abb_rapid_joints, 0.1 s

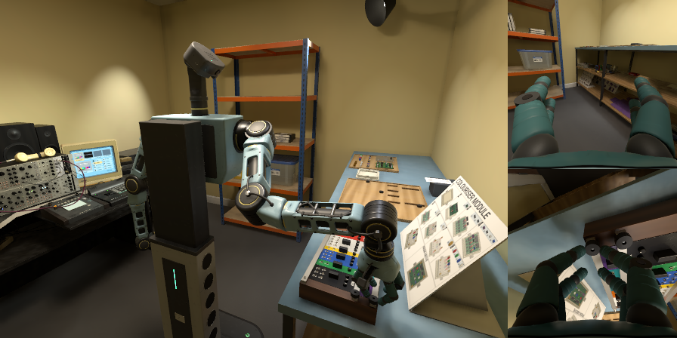R joints -56 12 99 81 69 -95 -162, -134 -638 931, 25 -8 -96, 32 95 0, 18, tips 19 -16 132, 19 18 131, -19 16 131, -19 -15 131. L joints -9 35 -80 38 48 96 88, 204 261 733, 83 -54 10, -55 -84 4, 112, tips 19 66 131, 19 -66 131, -19 -66 131, -19 66 131. Torso joints 766. Base. Camera -730 -601 1401, 86 42 -28, 44 -90 -2
T_ROB_R: MoveAbsJ [-55.9,11.8,99.5,81.1,68.7,-95.1,-162.4], vmax, fine, tool0;
T_ROB_R: g_MoveTo 18.0;
T_ROB_R: Set_thumb [18.9,-16.4,131.8];
T_ROB_R: Set_index [18.6,17.8,131.4];
T_ROB_R: Set_middle [-18.6,16.0,130.9];
T_ROB_R: Set_ring [-18.6,-15.3,130.9];
T_ROB_L: MoveAbsJ [-8.8,34.7,-79.6,38.3,47.9,95.9,88.3], vmax, fine, tool0;
T_ROB_L: g_MoveTo 111.7;
T_ROB_L: Set_thumb [18.6,66.1,131.1];
T_ROB_L: Set_index [18.6,-66.0,131.1];
T_ROB_L: Set_middle [-18.6,-66.0,131.1];
T_ROB_L: Set_ring [-18.6,66.1,131.0];
Set_torso [765.8];
Set_base [0.0,0.0,0.0];

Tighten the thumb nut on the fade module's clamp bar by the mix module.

T_ROB_R: MoveAbsJ [-53.3,9.3,100.8,85.6,64.3,-92.7,-143.5], vmax, fine, tool0;
T_ROB_R: g_MoveTo 0.7;
T_ROB_R: Set_thumb [18.9,-7.8,127.7];
T_ROB_R: Set_index [18.6,5.0,125.8];
T_ROB_R: Set_middle [-18.6,5.2,126.3];
T_ROB_R: Set_ring [-18.6,-4.6,126.3];
Set_base [0.1,0.0,0.0];
